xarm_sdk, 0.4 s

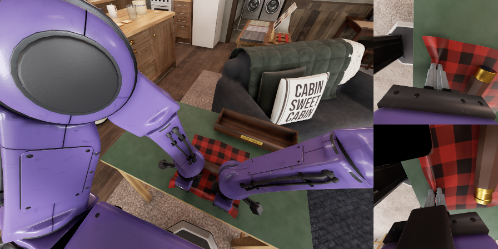R 289 -42 16, 0 0 -100, 100 -9 0, 8. L 300 89 17, 0 0 -100, 100 -9 0, 3. Base. Camera 123 27 591, 62 23 -75, 35 -94 0
right.set_servo_cartesian([289.2, -42.1, 16.5, -179.7, -0.1, 84.7])
right.set_gripper_position(68)
left.set_servo_cartesian([299.7, 88.7, 17.0, -180.0, -0.1, 84.8])
left.set_gripper_position(30)
base.move(0.0, 0.0, 0.0)

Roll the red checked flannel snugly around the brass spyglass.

right.set_servo_cartesian([289.3, -42.1, 24.4, -179.8, -0.1, 84.7])
right.set_gripper_position(42)
left.set_servo_cartesian([298.8, 88.4, 23.9, -179.9, -0.1, 84.8])
left.set_gripper_position(50)
